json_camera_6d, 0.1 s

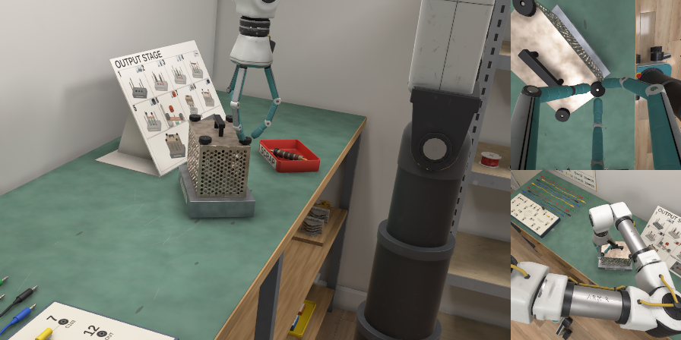R -23 -77 1246, -10 93 36, 56 35 -75, 23, tips 0 -16 197, 21 6 199, -12 11 199. Base. Camera 560, 9 -93 -36
{"arm": {"position": [-0.023, -0.077, 1.246], "rotation": [0.823, -0.128, 0.554, 0.560, 0.348, -0.752], "gripper": 0.023, "thumb": [0.000, -0.016, 0.197], "index": [0.021, 0.006, 0.199], "middle": [-0.012, 0.011, 0.199]}, "base": [0.000, 0.000, 0.000]}

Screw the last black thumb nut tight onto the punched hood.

{"arm": {"position": [-0.014, -0.118, 1.228], "rotation": [0.781, -0.152, 0.606, 0.617, 0.336, -0.711], "gripper": 0.050, "thumb": [0.000, -0.034, 0.199], "index": [0.031, 0.016, 0.200], "middle": [-0.029, 0.018, 0.199]}, "base": [0.000, 0.000, 0.000]}
